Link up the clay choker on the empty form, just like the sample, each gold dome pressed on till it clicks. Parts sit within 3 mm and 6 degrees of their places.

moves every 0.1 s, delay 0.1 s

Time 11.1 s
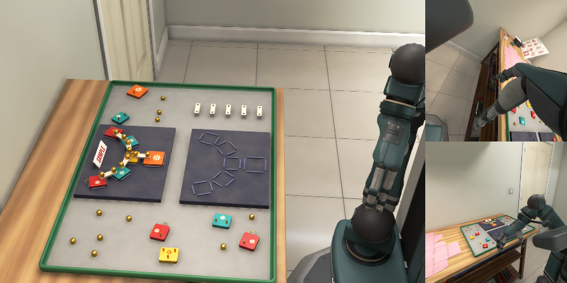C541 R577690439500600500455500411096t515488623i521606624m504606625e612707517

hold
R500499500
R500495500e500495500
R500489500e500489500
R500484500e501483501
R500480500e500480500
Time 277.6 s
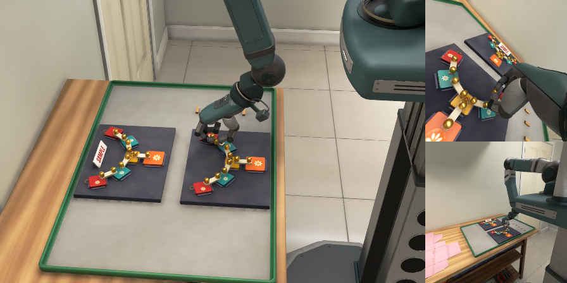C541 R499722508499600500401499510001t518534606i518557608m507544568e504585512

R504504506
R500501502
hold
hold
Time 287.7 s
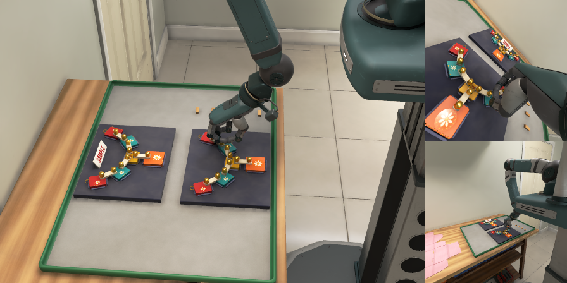C541 R504722506503600500400503507000t517539605i519551606m505540563e504584510

R501511500
R501512501
R501514501
R501516502500501499500
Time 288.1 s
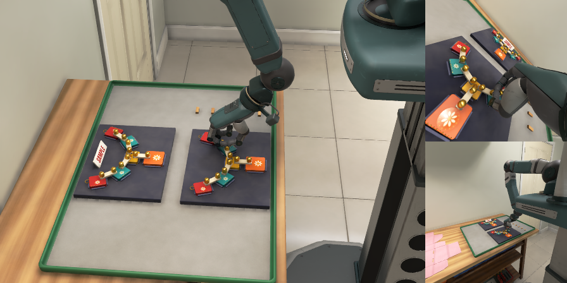C541 R504724506502600500400502508000t517539603i520551604m505540563e503587510

R501516502
hold
Ri500499503
hold
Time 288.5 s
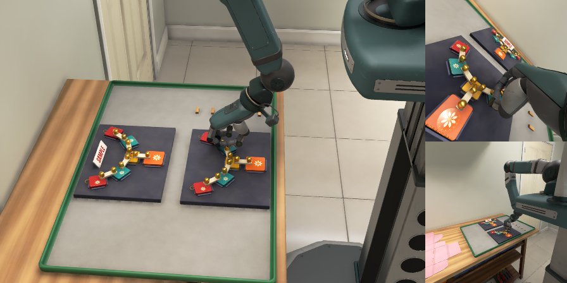C541 R504725506502600499400502508000t518539601i520551602m505540563e503588510

hold
R501508501
R500501500501499499500
R500497500
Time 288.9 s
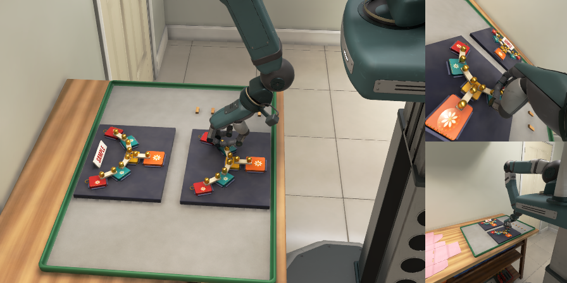C541 R504724506502600499400502508000t518539602i520551603m505540563e503588510

R500493499
R502491493500497500500
R503491486500495500500
R504497483500494500500
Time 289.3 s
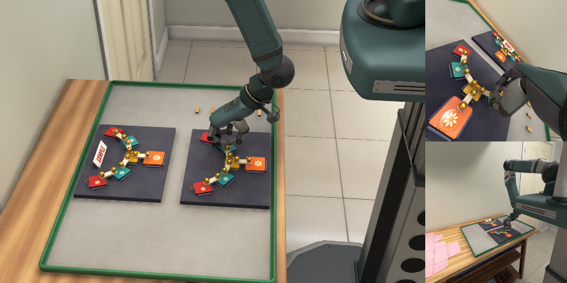C541 R504721504502600500400502505000t517539605i520551606m505540563e503585508

R503504484500494500500
R502509490
R501510496
R500510500
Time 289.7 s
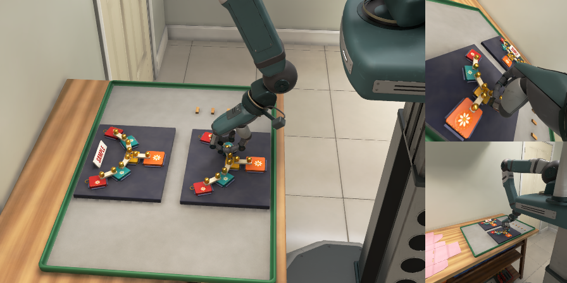C541 R505723499503600500400503499000t517539605i520551606m505540563e503586503

R501512501
R501515501
R501517502500501499500
R501516502
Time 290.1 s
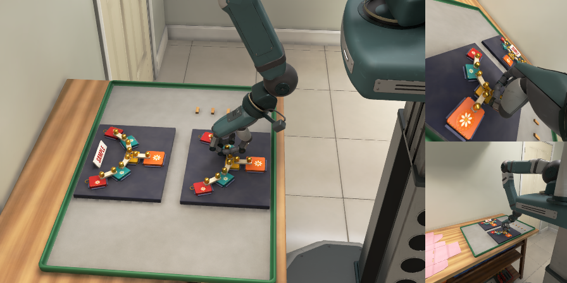C541 R505724499501600500400501499000t517539602i520551603m505540563e502588503

hold
Ri500499503
R502515502
hold
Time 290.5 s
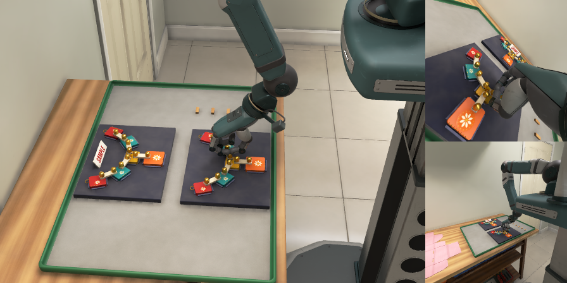C541 R505725499502600499400502500000t517539601i520552602m505540563e502589503

hold
R501507501501499499500
R500501500
R500496500
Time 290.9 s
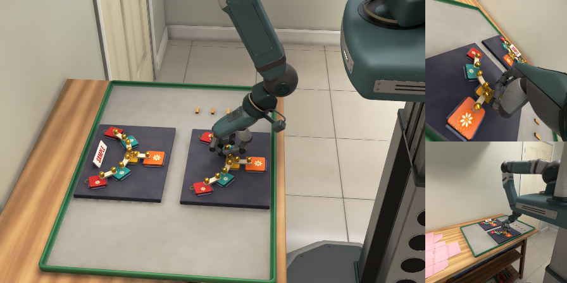C541 R505724499502600500400502499000t517540602i520552603m505540563e502589502

R500493499500499499500
R500491494500497499500
R499491488500495499500
R499497486500495499500
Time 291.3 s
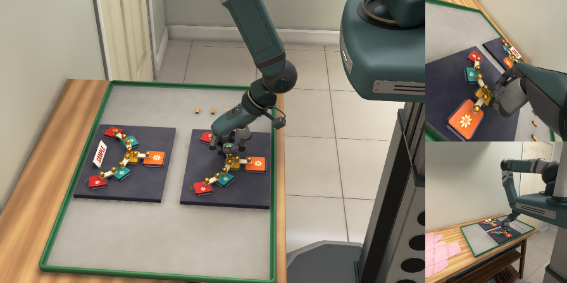C541 R505721497503600500400503496000t517540605i520552606m505540563e503585501

R498504487500496499500
R499509492
R500510497500499500500
R500510500
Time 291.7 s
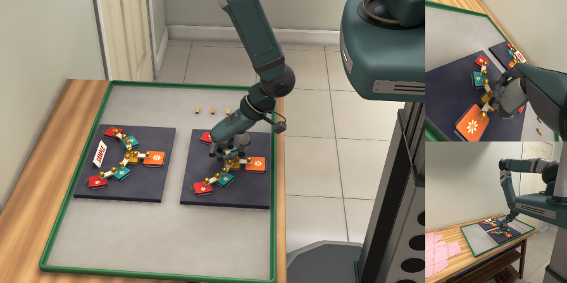C541 R505723493504600500400504492000t517540605i520552606m505540563e504585497

R501511501
R501515502
R502517502
R502517502500501499500
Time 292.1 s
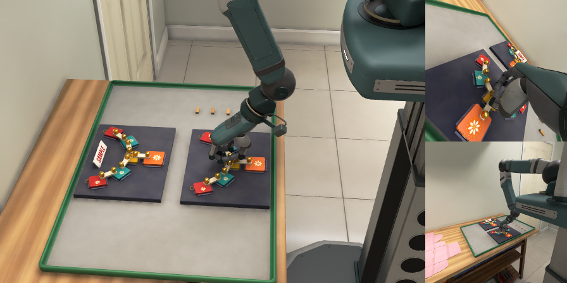C541 R505724493503600500400503492000t517540601i520552603m505540563e503587496

Rt500501503i500499502
hold
hold
R501515502
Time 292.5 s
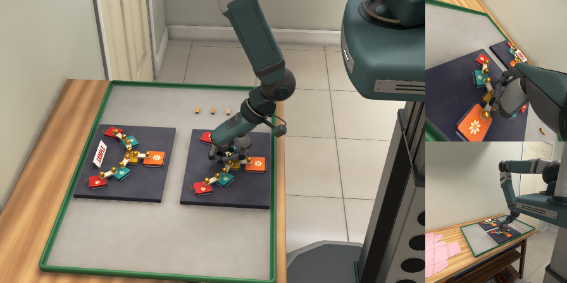C541 R505725493503600500400503492000t517540600i521552602m505540563e503588497

hold
hold
R501515502501500497500
R501516502501500494500
hold
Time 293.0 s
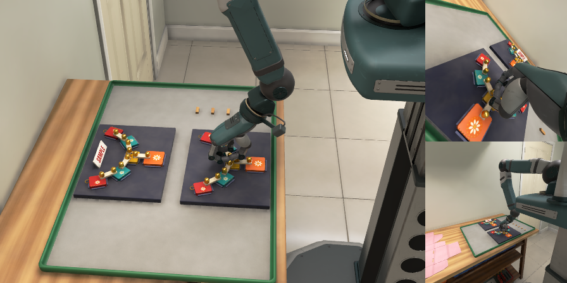C541 R505725493506600500400506492000t517540600i521552601m505540563e503587497

hold
hold
hold
hold
R501507501501499499500t500501502i500499502
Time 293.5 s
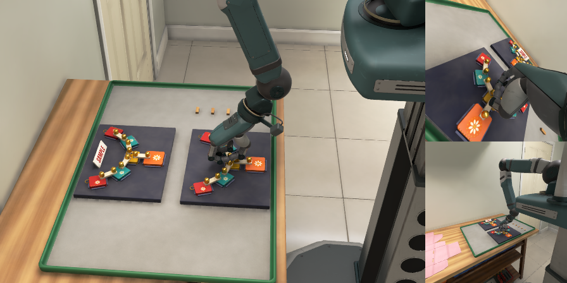C541 R505725493508600500401508493000t517540600i521552601m505540563e503586497

R500500500t500499500i500499500
R500495500501499499500t500499499i500500499
R502491500500499500500t500500499
R511487502500500505500t500498503i499504503m500501505
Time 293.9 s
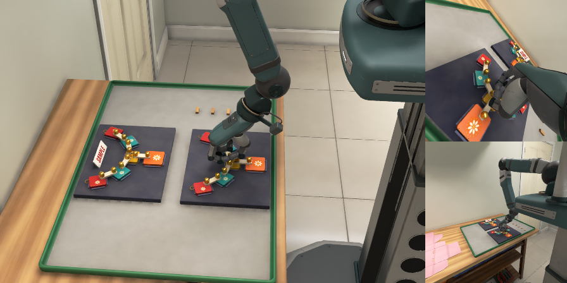C541 R505724492509600501401509491000t517539600i521552601m505540563e504584496

R521487504499501510500t500497504i498506505m501501506
R528492505499501513500t500496505i498506506m501502508
R529496505499501513500m500503506
R520499503499500509500i499502502m500501502
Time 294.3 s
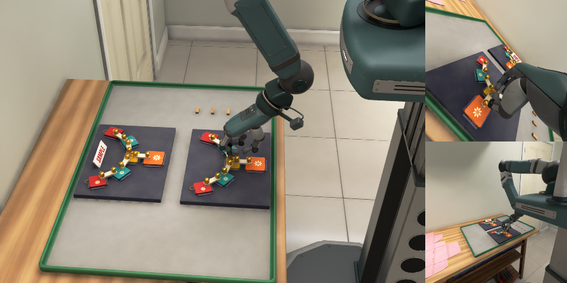C541 R513719494495600499400495492000t517536604i519558606m506541570e503587497

R509500501m500501502
R502501500500500501500t501499501i500501500m500501502
Ri500501500m500501502
Rt500504501i500495500
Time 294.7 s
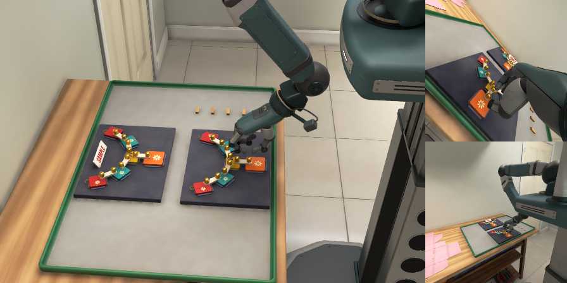C541 R516719494490599499401490492002t518534606i518560608m506543573e502595497

Ri500495500
R500500500
Rt500502500i501495500
hold
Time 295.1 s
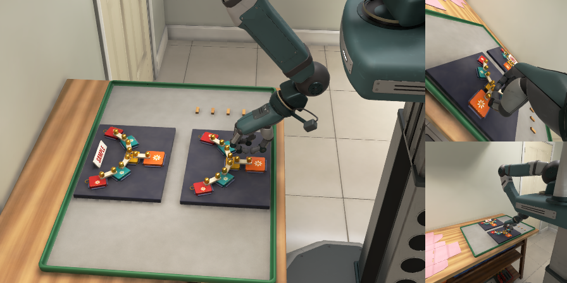C541 R516719494490599499401490492000t517538607i519555608m506543574e501595497

Rt500503500
Rt500504500i500498500
hold
Rt500502498i500496498
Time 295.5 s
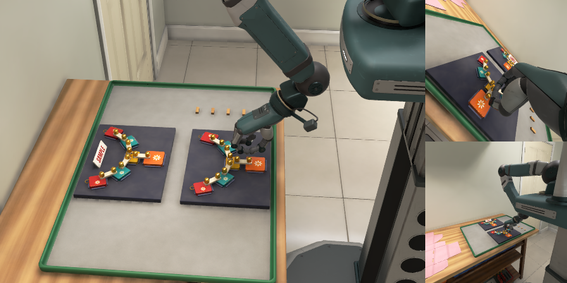C541 R516719494490599499401490492000t517540607i519552609m506543574e501595497

Rm500500498
Rm500500497
Rt501502499m500500497
Rm500500497
hold
Rm500500498
Rt500502499i500498499
hold
Rm499498497
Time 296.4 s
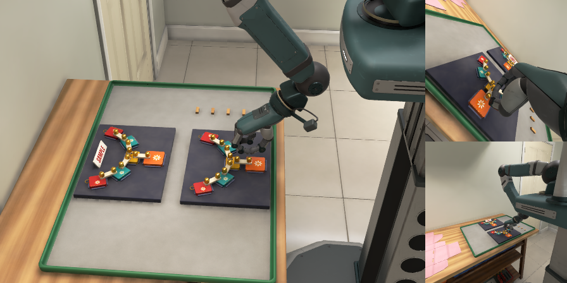C541 R516719494490599499401490492000t517540606i519551608m506543569e501595497

hold
Rm499498497
Rm500498497
hold
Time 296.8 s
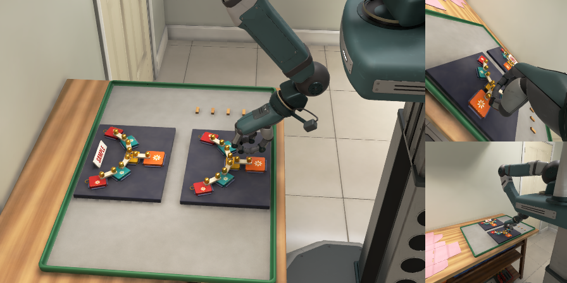C541 R516719494490599499401490492000t517540606i519551608m506541566e501595497

hold
hold
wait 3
R500506501
R499511501
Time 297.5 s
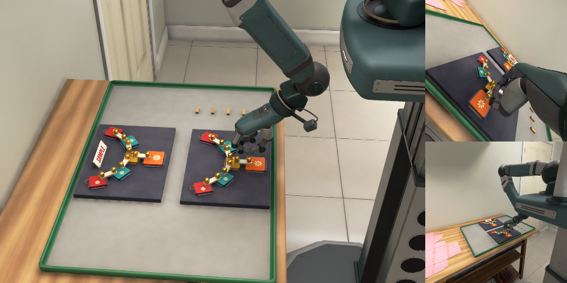C541 R516719494490599499401490492000t517540606i519551608m506540564e501595497

R499513501
R500511501
R501510501
R501513501500501500500
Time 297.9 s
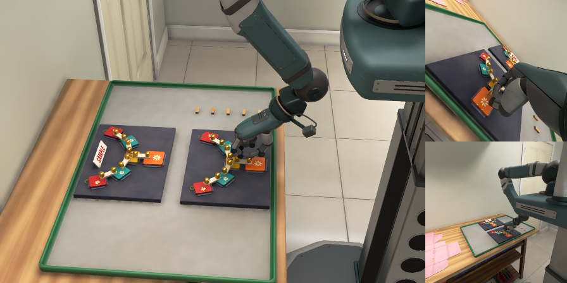C541 R516723495489599499401489492000t517540606i519551607m506540564e501600497

R501516502
R501518502i500498501
R500518502
R500517502t500501502
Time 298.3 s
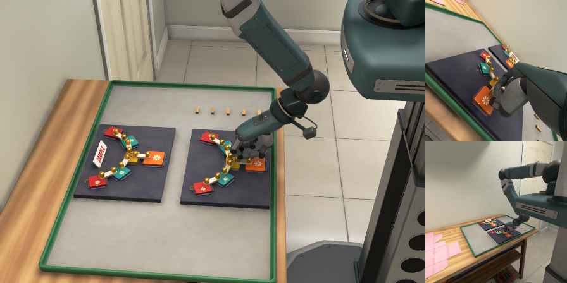C541 R516724495489599499401489493000t517541602i520553604m506540564e501601497

hold
hold
hold
R500509501
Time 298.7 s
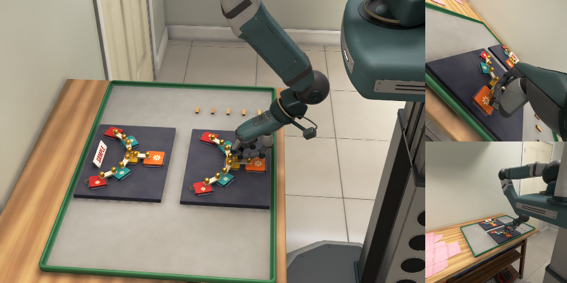C541 R516724495489599499401488494000t518540602i520553603m506540564e501602497

R499502500501499499500
R499498500
R498494500
R491492501501500497500
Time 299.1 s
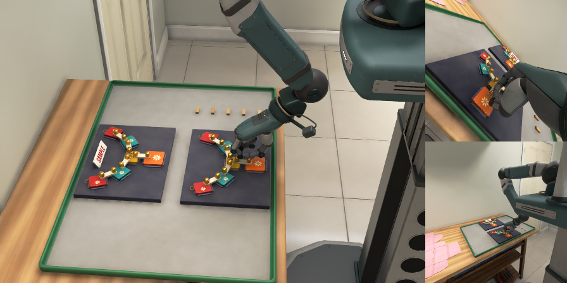C541 R516723495490599499401490493000t517540605i519551606m506540564e501600497

R484491502501501494500
R481497503500502493500
R484503502500501493500
R490508502
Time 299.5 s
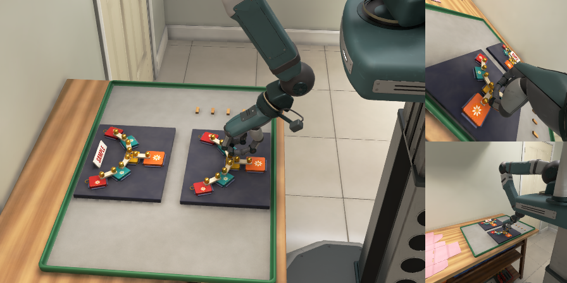C541 R510721495497600499400497494000t517540605i519551607m506540564e502590498

R496509501500500498500
R500511501
R502512502500501500500
R502515502
